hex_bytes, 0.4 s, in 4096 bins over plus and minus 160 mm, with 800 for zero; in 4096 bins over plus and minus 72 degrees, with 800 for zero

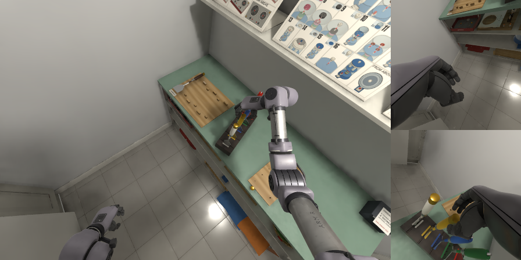R 248 667 406, 0 100 0, -90 0 44, 38, tips 15 20 124, 23 73 125, 5 73 125, -11 41 62, -27 38 57. L -339 779 -64, 3 98 -21, 7 -21 -98, 26, tips 15 -26 124, 22 -68 126, 5 -68 126, -11 -40 66, -27 -38 59. Base. Camera 993, 0 90 44, 100 0 0

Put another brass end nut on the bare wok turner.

7FF8057E08008008009F38008008008008008008007EF7FF80080380E800800800800800800800800800B8D800800800800800800800800800800800800800800800800800800
